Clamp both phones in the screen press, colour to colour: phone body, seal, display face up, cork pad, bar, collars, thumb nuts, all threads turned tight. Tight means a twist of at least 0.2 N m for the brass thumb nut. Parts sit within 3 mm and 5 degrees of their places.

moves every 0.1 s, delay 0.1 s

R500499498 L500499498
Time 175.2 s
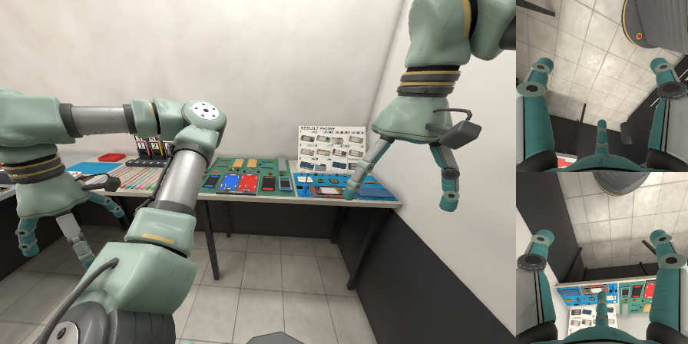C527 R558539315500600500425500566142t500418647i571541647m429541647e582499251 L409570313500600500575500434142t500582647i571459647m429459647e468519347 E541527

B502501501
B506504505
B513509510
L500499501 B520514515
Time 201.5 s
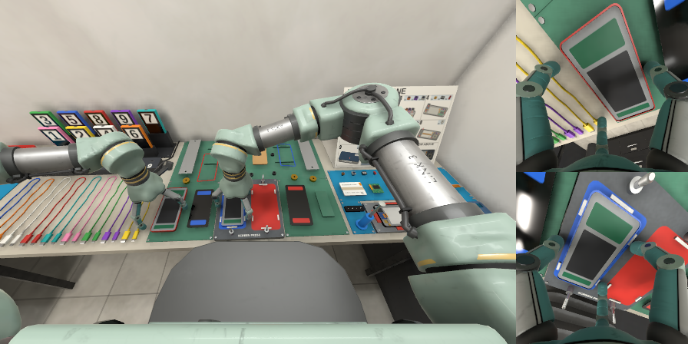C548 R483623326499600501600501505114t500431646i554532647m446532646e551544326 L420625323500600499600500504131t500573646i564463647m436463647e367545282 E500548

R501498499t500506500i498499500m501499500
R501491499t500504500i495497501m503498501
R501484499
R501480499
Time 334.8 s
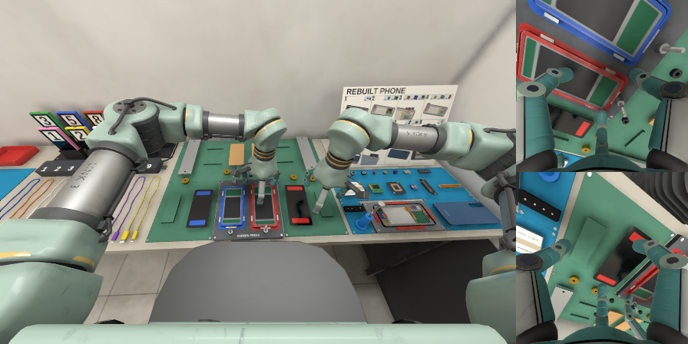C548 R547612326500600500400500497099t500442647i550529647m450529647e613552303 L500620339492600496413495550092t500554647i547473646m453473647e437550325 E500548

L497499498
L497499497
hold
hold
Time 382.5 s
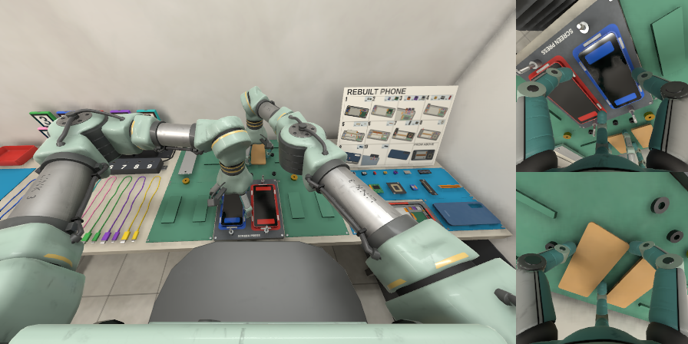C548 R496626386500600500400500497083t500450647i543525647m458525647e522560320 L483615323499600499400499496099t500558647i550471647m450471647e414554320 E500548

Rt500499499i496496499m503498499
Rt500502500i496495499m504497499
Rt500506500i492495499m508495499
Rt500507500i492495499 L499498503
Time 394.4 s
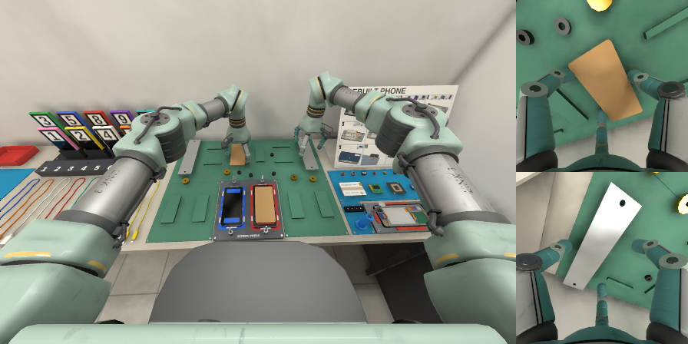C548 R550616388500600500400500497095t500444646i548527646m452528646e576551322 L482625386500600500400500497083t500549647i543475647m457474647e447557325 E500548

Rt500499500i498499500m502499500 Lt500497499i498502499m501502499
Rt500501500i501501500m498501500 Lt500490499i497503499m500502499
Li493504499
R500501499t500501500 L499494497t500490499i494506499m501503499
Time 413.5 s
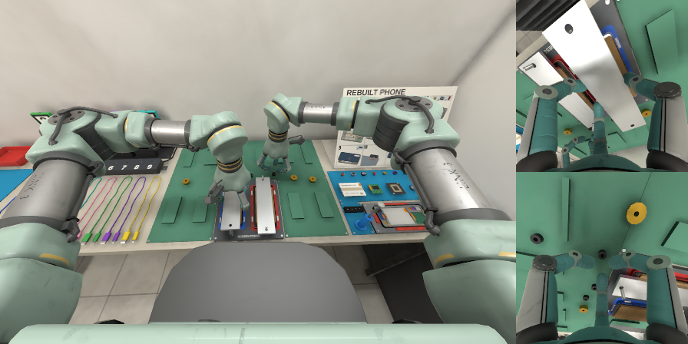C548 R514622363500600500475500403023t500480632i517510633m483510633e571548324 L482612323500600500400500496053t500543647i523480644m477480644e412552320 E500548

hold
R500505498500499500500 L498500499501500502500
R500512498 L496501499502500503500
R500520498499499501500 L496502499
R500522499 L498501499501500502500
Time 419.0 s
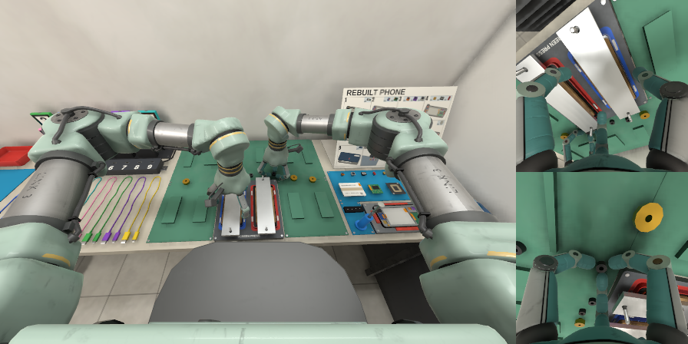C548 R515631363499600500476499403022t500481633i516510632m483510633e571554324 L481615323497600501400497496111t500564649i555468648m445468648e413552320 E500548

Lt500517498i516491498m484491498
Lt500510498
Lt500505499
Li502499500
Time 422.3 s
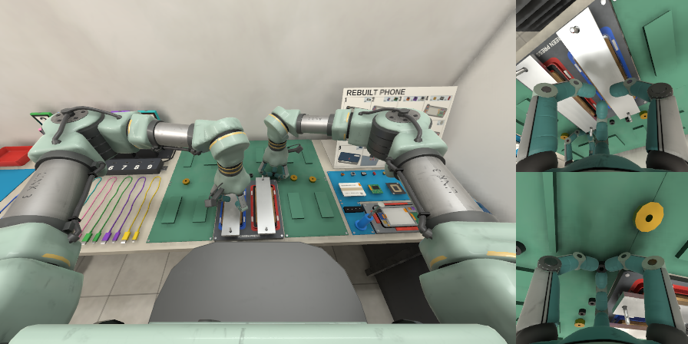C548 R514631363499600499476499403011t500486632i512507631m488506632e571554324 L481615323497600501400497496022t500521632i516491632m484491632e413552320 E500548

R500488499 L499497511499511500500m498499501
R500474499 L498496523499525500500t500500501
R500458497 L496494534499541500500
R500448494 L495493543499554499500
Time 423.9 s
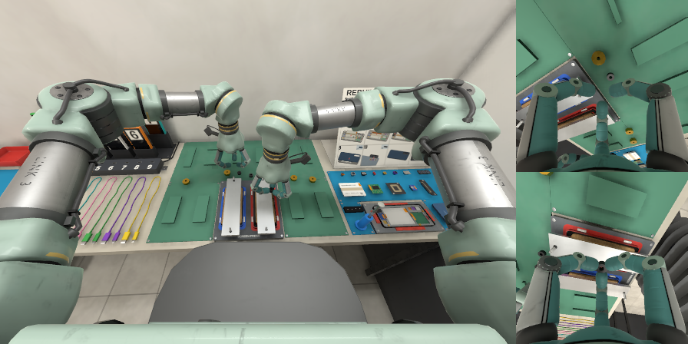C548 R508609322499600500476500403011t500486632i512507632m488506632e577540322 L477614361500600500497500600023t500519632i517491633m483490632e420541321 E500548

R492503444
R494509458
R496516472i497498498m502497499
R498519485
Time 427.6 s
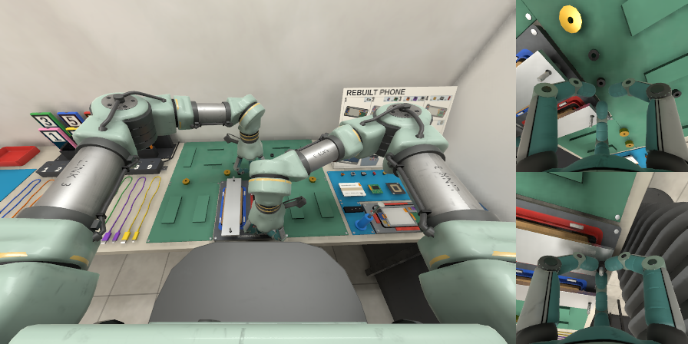C548 R505623303500600500476500403012t500486632i512507632m488506632e569552324 L492622362500600500496500600023t500519632i517491633m483490632e433548325 E500548

Rt500499500i501500500m499500500
Rt500498500i502501500m498501499
Rt500496499i503502499m497501499
Rt500497500
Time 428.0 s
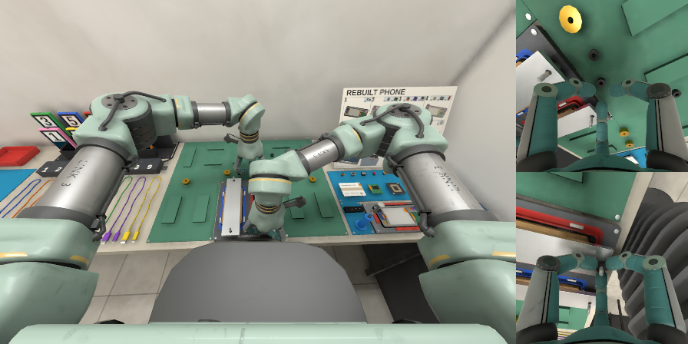C548 R504623303500600500476500403016t500483632i514508632m486507631e569552324 L492622362500600500496500600023t500519632i517491633m483490632e433548325 E500548

Ri502502500m498502500
Ri502501501m498502501 L500499499
R500498499 L500500499
R500492499t500499500i501501501 L499505499
R500483499 L499512498
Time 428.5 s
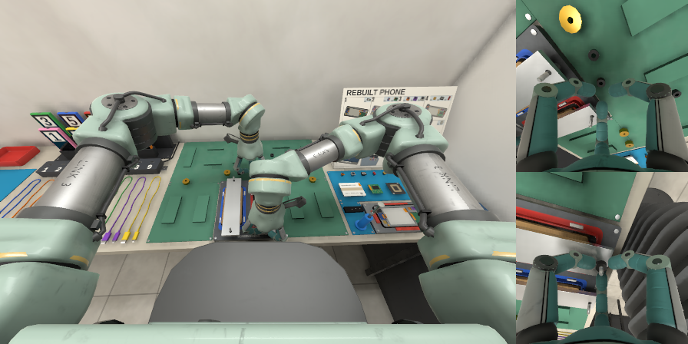C548 R504623303500600500476500403021t500481632i516509632m484509632e569552324 L492622362500600500496500600023t500519632i517491633m483490632e433548325 E500548

R502471502500504500500 L499519498500501501500
R505463508500508500500 L499523498
R513465521500514500500 L500520499
R521472534500517500500 L500515499
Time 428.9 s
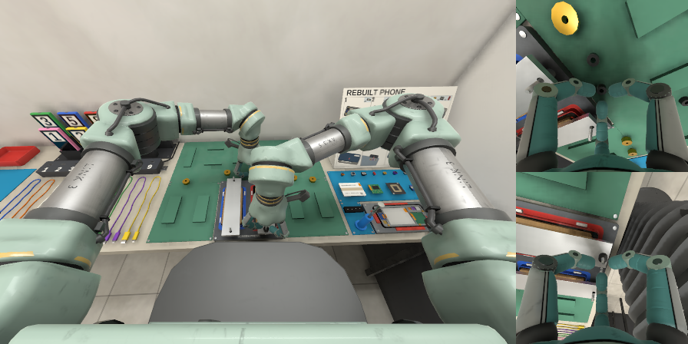C548 R506613305500600500470500405022t500481632i516510633m483509632e572545324 L492629361499600500497500600023t500519632i517491633m483490632e434552325 E500548

R528483546500521500500
R532492553500523500500
R532497557500524500500
R531499560500524500500
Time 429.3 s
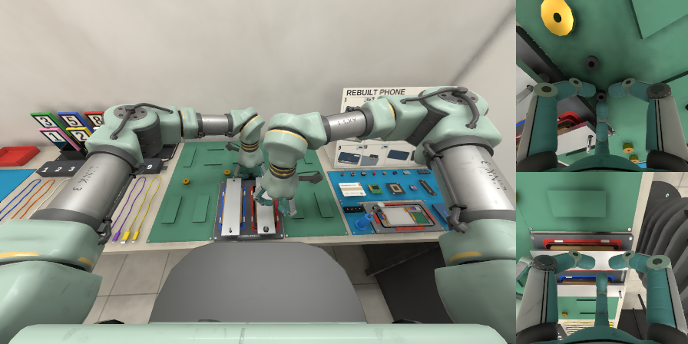C548 R515609321500600500448500415022t500481632i516510633m483509632e584543320 L492631362499600500496500600022t500519632i517491633m483491632e434553325 E500548

R527499562501524500500 Li500499500
R524498564501524500500
R518498565501524500500
R513498566501524500500
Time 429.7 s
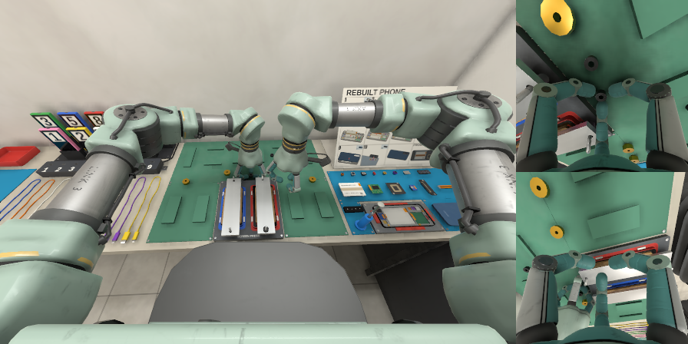C548 R523609341500600500427500431022t500480632i516510633m483509632e589543318 L491631362499600500497500600022t500519632i517490632m483491632e434553325 E500548

R506499566501524500500 Lm500499501
R498499566501524499500
R489499565501524499500
R482499564501524499500 Lt500500501
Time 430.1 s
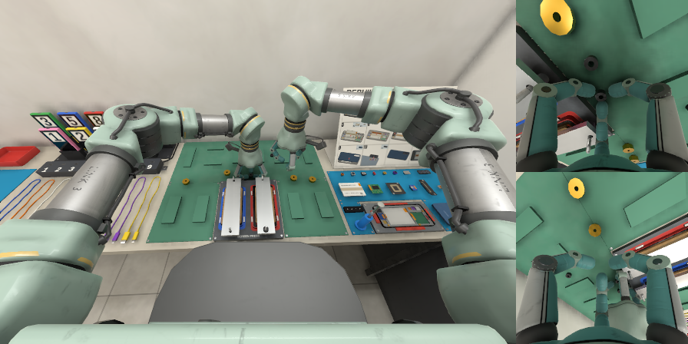C548 R524609363500600500412500453022t500480632i516510633m483509632e580544321 L491631361499600500496500600022t500519632i517490632m484491632e434553325 E500548

R478500559501523500500 Lm499499501
R477501554501521500500
R478506546501519500500
R481514538501517500500
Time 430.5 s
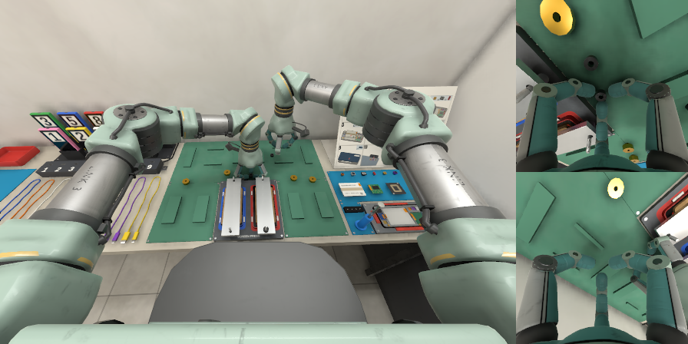C548 R519609380500600499403500476022t500480632i516510633m483509632e561546324 L493630360499600500497500600022t500519633i517490633m484490632e436552324 E500548

R485522529501516500500
R491527518501512500500 Lt500501500
R495526508501509500500 Lm499499501
R498520501
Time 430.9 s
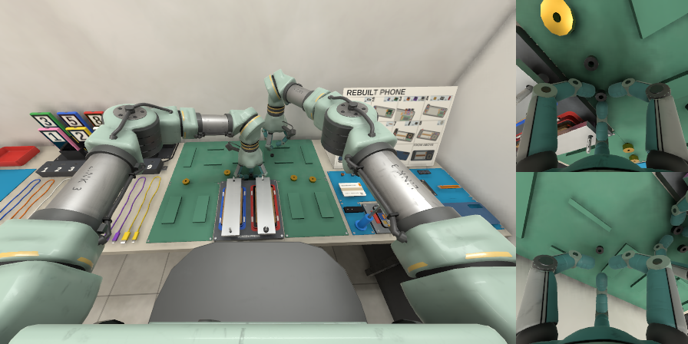C548 R516617389500600499400500491022t500480632i516510633m483509632e544552324 L493630360500600500497500600023t500519632i517490633m483491633e436552324 E500548

R500513498
R500506497 Lt500501501
R501503497
hold
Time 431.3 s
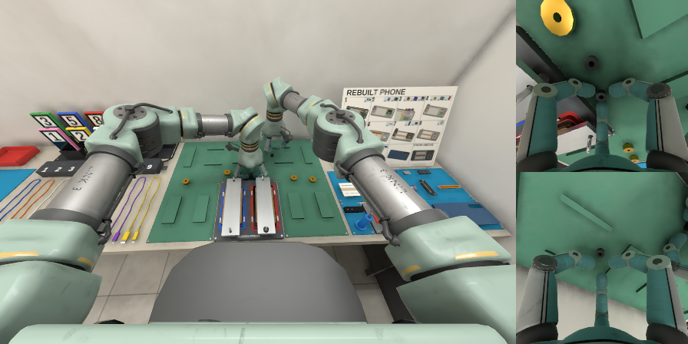C548 R515620389500600500400500493022t500480632i516510633m483509632e542555324 L493630360500600500497500600023t500520633i517490633m483491633e436552324 E500548

hold
Lm499498501
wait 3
Lt500499500i499501500m501500501
Lt500495500i496503500m504502500
hold
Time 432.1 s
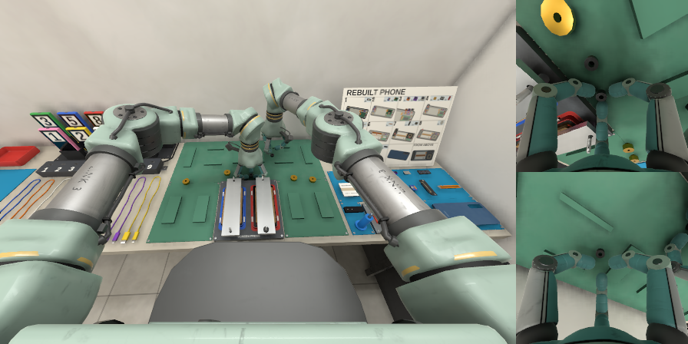C548 R515621389500600500400500493022t500480632i516510633m483509632e541555324 L493630360500600500497500600020t500518633i516491633m484491633e436552324 E500548

Lt500495500i496503500m504502500
Lt500496500i496502500m504502500
Lt500496500i496502500m504502500
Lt500500499i498501498m502501498
Lt500499497i495502496m504502496
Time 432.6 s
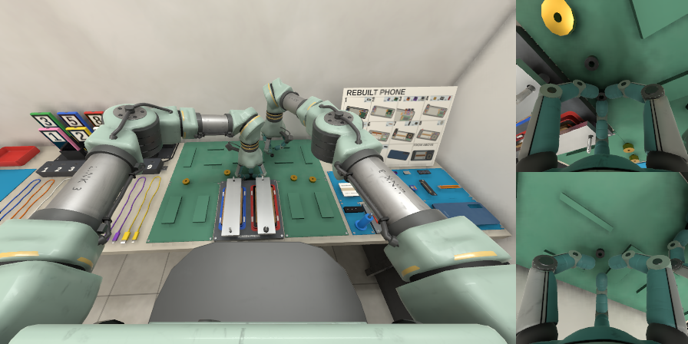C548 R513622391500600500400500493022t500480632i516510633m483509632e540556325 L492631361499600500497500600012t500513633i512493633m488493633e434553325 E500548

hold
R502502496 L500494499t500498499i496502498m504502498
R504508496 L500486499
R505516495 L500470498
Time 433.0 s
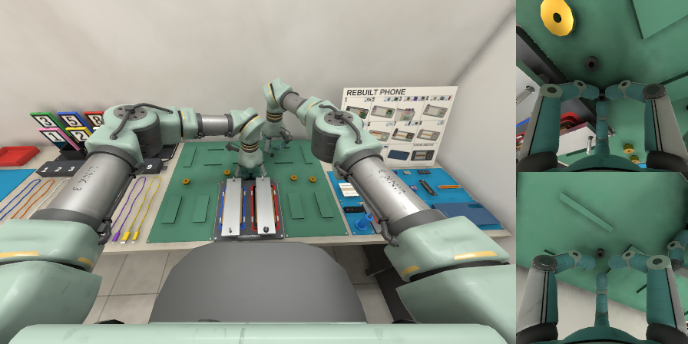C548 R515621389500600500400500493022t500480632i516510633m483509632e541556323 L493630360499600500497500600012t500514632i512493632m488493632e436552324 E500548

R504522496 L500455497
R502521496 L499447493
R501517496 L498447488
L496459480
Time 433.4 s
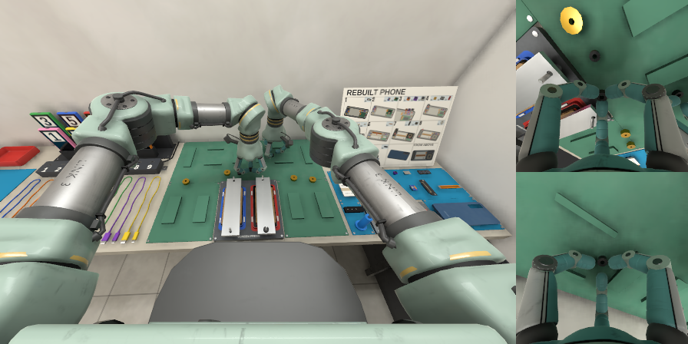C548 R516628389500600500400500493022t500480632i516510633m483509632e539560323 L493617359499600500497500600011t500514632i512493632m488493632e434542323 E500548

R501504495 L494474472
L492487459
R501499495 L489495448
L487498438
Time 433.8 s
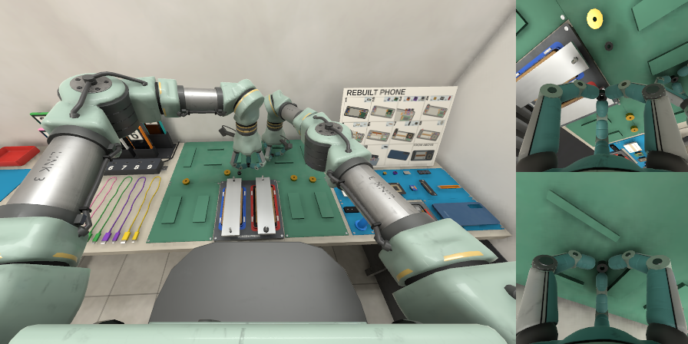C548 R516630390500600500400500493022t500480632i516510632m483509632e538561323 L491609350499600500497500600011t500514632i512493632m488493632e427537322 E500548

L485499433
Ri501500500 L485499431
L485498430
L485498431
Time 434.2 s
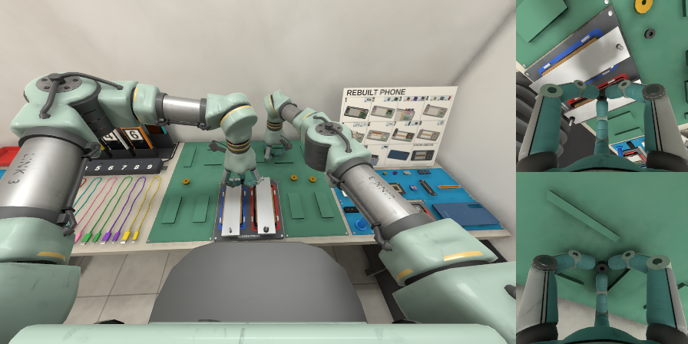C548 R514631391500600500400500493022t500480632i516510632m483509632e537562324 L485609331500600500497500600011t500514632i512493632m488493632e416538320 E500548

L485499431
L487501438
L489504446
L492510461
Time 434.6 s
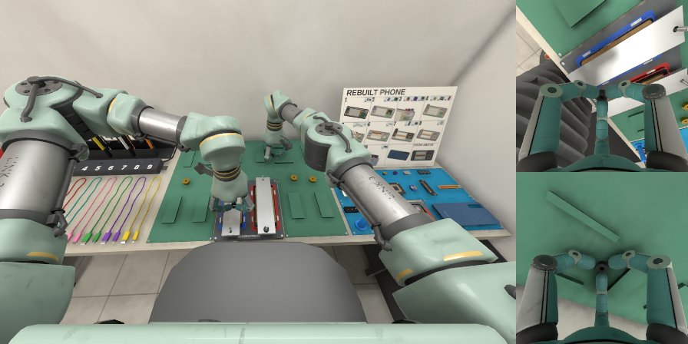C548 R514631391500600500400500493022t500480632i517510632m483509632e537562324 L480609310500600500497500600011t500514632i512493632m488493632e413539319 E500548

L495517475
L498519487
L500516494
L500510498
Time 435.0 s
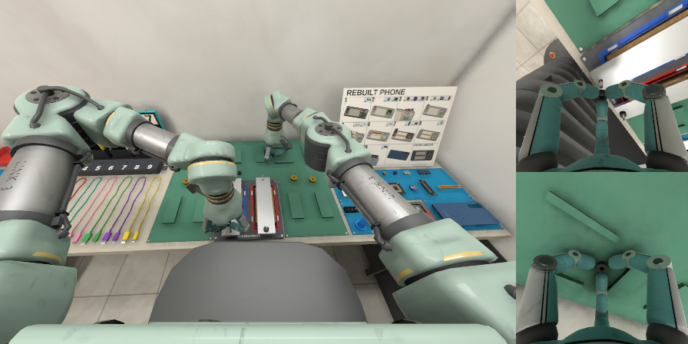C548 R514631391500600500400500493022t500480632i517510632m483509632e537562324 L479615302499600500496500600011t500514632i512493632m488493632e413544320 E500548

L500505499
Rm500501501
L501500499
hold
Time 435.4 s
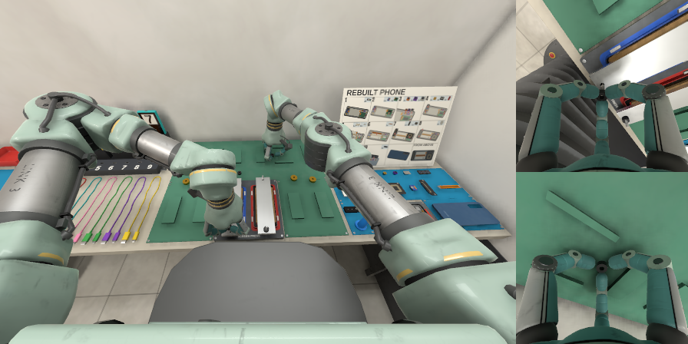C548 R514631391500600500400500493023t500480632i517510632m484509633e537562324 L478617302499600500497500600011t500514632i512493632m488493632e413545320 E500548

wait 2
Rm499501500 L501500499500500499500
L502502499
L502505499
L502508499
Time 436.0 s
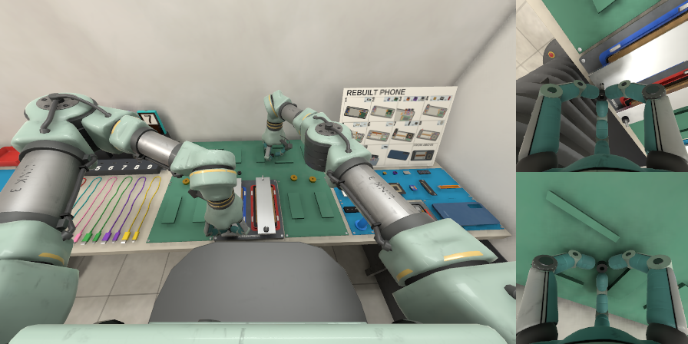C548 R514631391500600500400500493023t500480632i517510632m483510632e537562324 L479617302500600500497500600011t500514632i512493632m488493632e413546320 E500548

L501510499
L501511499
L501511499
L501510499i496503497m503502498
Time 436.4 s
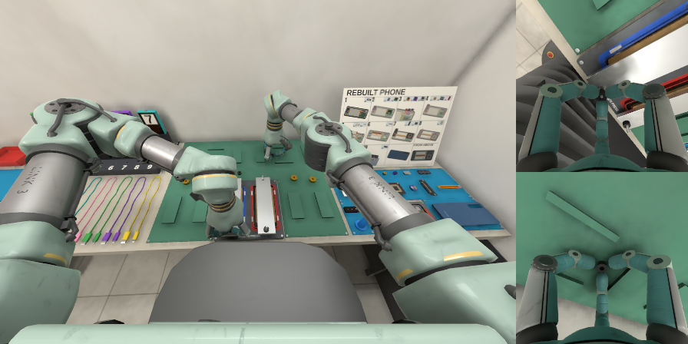C548 R514631391500600500400500493023t500480632i517510632m483510632e537562324 L479621302500600500497500600011t500514632i512493632m488493632e413548320 E500548

L501507499
Rm499500501
hold
Rm500500501
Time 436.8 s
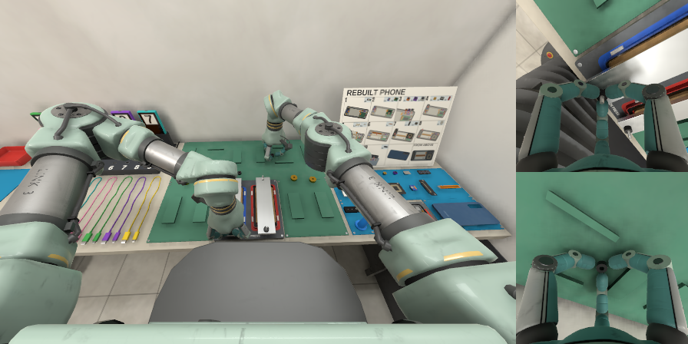C548 R514631391500600500400500493023t500480632i517510632m483510633e537562324 L479623302500600500497500600011t500514632i512494632m488494632e413550320 E500548

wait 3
Lt500499499i498501499m501501499
hold
hold
Rt500505500i496498500m504497500 Lt500499500i499500500m501500500
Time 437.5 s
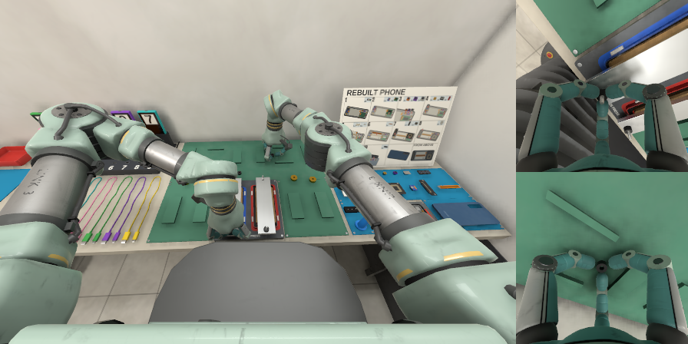C548 R514631391500600500400500493023t500480632i517510632m483510633e537562324 L479623302500600500497500600012t500515632i512494632m488494632e413550320 E500548

Lt500499500
Ri496498500m504497500 Lt500501500i501499500m499499500
Rt500504500i496498500m504498500 Lt500503500i502499500m498499500
Ri496498500m504498500 L501499499t500504500i503498500m497498500
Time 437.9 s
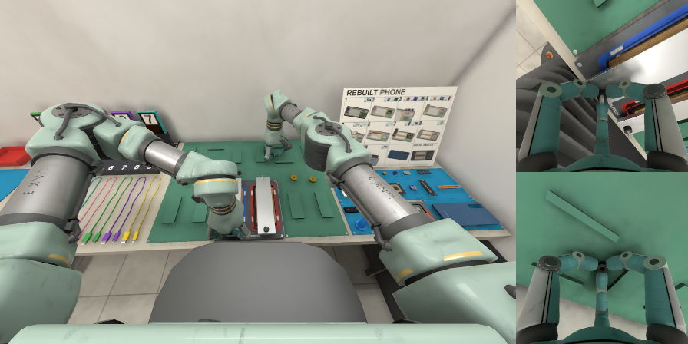C548 R514631391500600500400500493013t500485632i513508633m487507633e537562324 L479623302500600500497500600015t500516632i514493632m487493632e413550320 E500548

Rt500499500i499500500m501500500
Rt500500498i497498497m503498497 Lt500502500i502498500m498499500
Rt500502498i496497496m505498496
R501495496t500504498i495497497 L501495499m499499500
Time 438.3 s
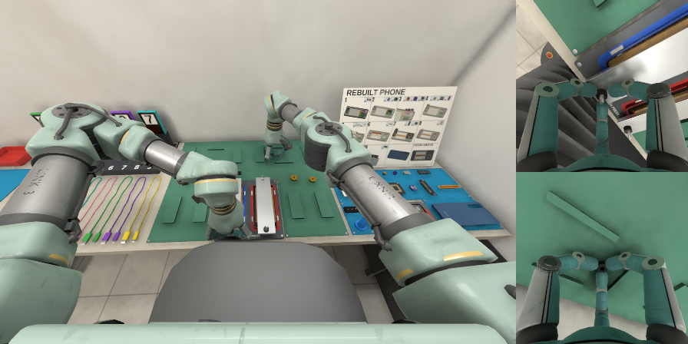C548 R514631391500600500400500493012t500485632i512507632m488506632e537562324 L479623302500600500497500600020t500519632i516491632m484491632e414550320 E500548

R501486496t500503499 L501487499
R501472495m504498498 L500477501
R501456493 L499468505500499500500
R501446490 L498468516500498500500
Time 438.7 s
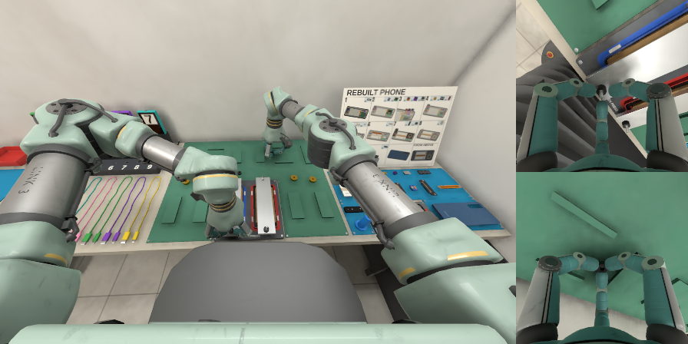C548 R516624389500600500400500493011t500486632i512507632m488506632e542557324 L480617301500600500497500600022t500519632i516491632m484491632e414545319 E500548

R499446486 L496476530500497500500
R496457479 L493486545500497500500
R493473470500500500500 L491493557500496500500i501499500
R489487457 L489495565501496500500
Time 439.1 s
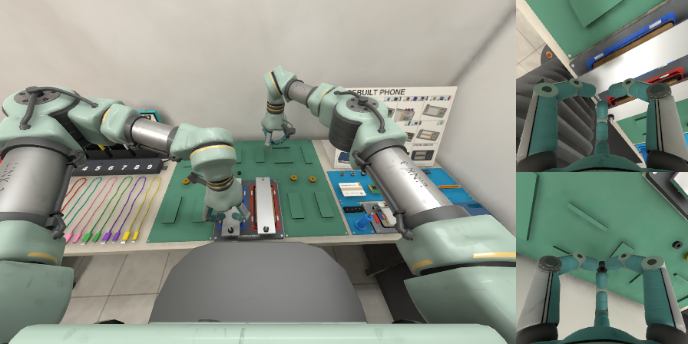C548 R513610386500600500400500493011t500486632i512507632m488506632e551547326 L477612315500600499493501600022t500519632i516491632m484491632e408541317 E500548

R486495445 L489496569501496500500
R483498436 L489496570501496500500
R482498431 L489496570501496500500
R482500433 L489496569501495500500
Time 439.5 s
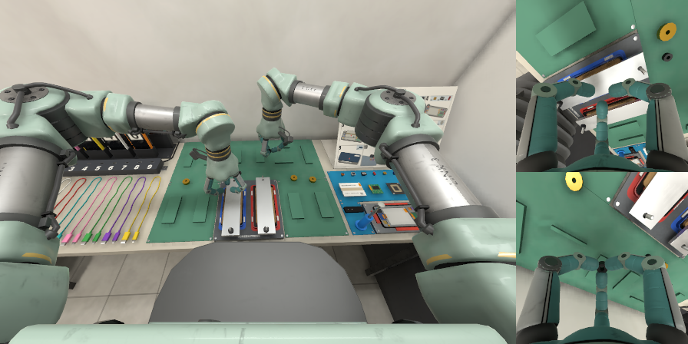C548 R510608366500600501400500493011t500486632i512507632m488506632e566544323 L475610336501600499489501599022t500519632i517490632m484491632e409539316 E500548

R484502440 L489496569501495500500
R487508454 L490498563
R492516469 L491502553501497500500
R495519483 L494505537501497500500
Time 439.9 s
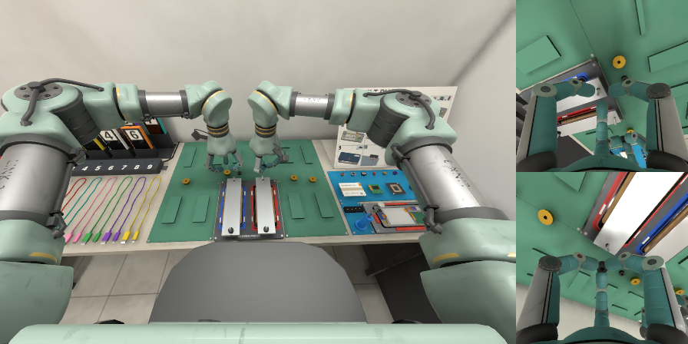C548 R504611352500600501400500493011t500486632i512507632m488506632e568547324 L470611358501600499484501599022t500519632i517490632m484491632e412540319 E500548

R498517491 L497508521
R499511496 L499507509
R500506498
hold
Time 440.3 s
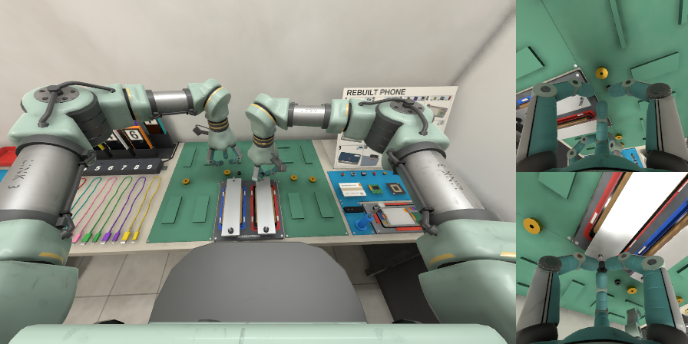C548 R504615348500600500400500493011t500486632i512507632m488506632e570550323 L471612363501600500483500598022t500519632i517490632m484491632e416541319 E500548

R501501499
hold
hold
hold
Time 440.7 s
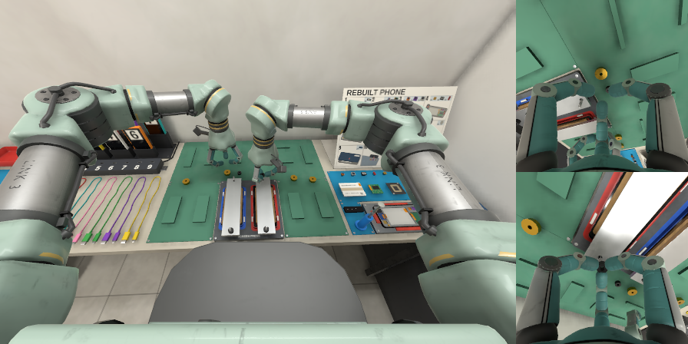C548 R503617350500600500400500493011t500486632i512507632m488506632e568551324 L469613364501600500482500598022t500519632i517490632m484491632e414542320 E500548

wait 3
L499499498
hold
hold
L500498499
hold
hold
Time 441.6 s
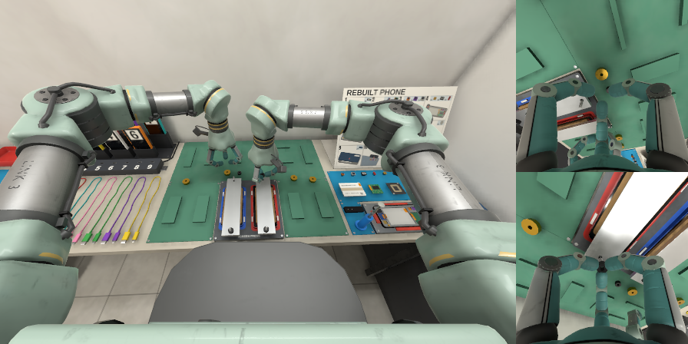C548 R503617350500600500400500493011t500486632i512507632m488506632e568551324 L469613363501600500482500598022t500519632i517490632m484491632e414542320 E500548

R500500501
R501502503
R500505503
R501507501
R500509499
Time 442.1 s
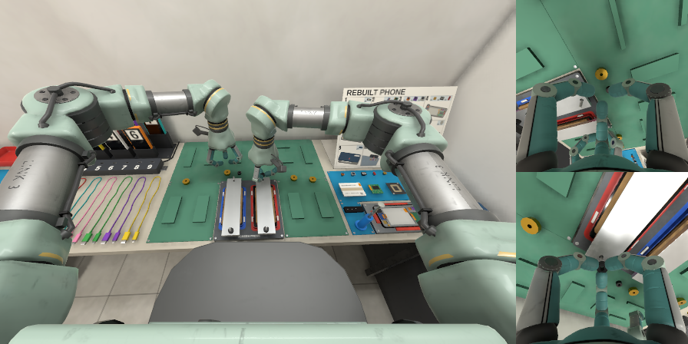C548 R503618351500600500400500493011t500486632i512507632m488506632e568552325 L469613364501600500482500598022t500519632i517490632m484491632e414542320 E500548

R500510499
R500511499
R500510499
hold
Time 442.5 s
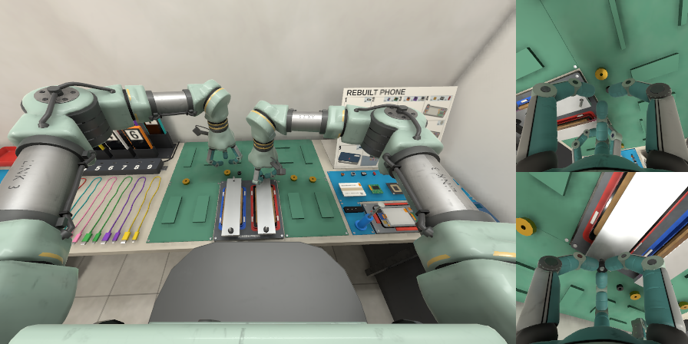C548 R503622351500600500400500493011t500486632i512507632m488506632e568554325 L469613363501600500482500598022t500519632i517490632m484491632e414542320 E500548

hold
hold
hold
Rt500502499i496498498m503498499
